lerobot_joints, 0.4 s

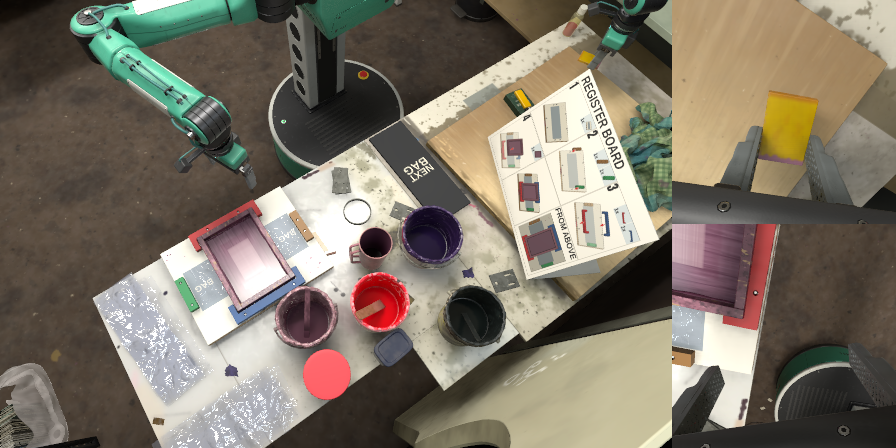R joints 88 107 -82 121 94 -94 -95, 339 -560 150, 0 1 -100, -94 -34 -1, 110. L joints 98 65 -103 87 94 -85 43, 605 485 100, -1 0 -100, -36 93 0, 38. Torso joints 460. Base. Camera 885 -649 1056, -29 22 -93, 58 81 1
{"right_j1.pos": 88.2, "right_j2.pos": 106.5, "right_j3.pos": -82.2, "right_j4.pos": 121.5, "right_j5.pos": 94.3, "right_j6.pos": -94.4, "right_j7.pos": -95.0, "right_grip.pos": 100, "left_j1.pos": 98.1, "left_j2.pos": 65.0, "left_j3.pos": -102.7, "left_j4.pos": 87.5, "left_j5.pos": 93.9, "left_j6.pos": -85.2, "left_j7.pos": 43.0, "left_grip.pos": 35, "t1.pos": 460.1, "forward.pos": 0.0, "left.pos": 0.0, "turn_left.pos": 0.0}

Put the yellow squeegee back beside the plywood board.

{"right_j1.pos": 88.1, "right_j2.pos": 106.6, "right_j3.pos": -82.3, "right_j4.pos": 121.5, "right_j5.pos": 94.2, "right_j6.pos": -94.3, "right_j7.pos": -95.0, "right_grip.pos": 100, "left_j1.pos": 96.4, "left_j2.pos": 59.7, "left_j3.pos": -103.2, "left_j4.pos": 65.3, "left_j5.pos": 96.1, "left_j6.pos": -84.8, "left_j7.pos": 54.1, "left_grip.pos": 26, "t1.pos": 461.3, "forward.pos": 0.0, "left.pos": 0.1, "turn_left.pos": 0.0}
